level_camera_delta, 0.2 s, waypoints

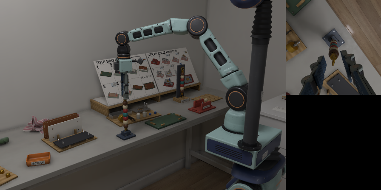R -96 441 1434, 0 100 0, 29 0 -96, 36. Base. Camera 677, 0 30 95, 100 1 0

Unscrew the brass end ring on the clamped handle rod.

R500500500500554500500
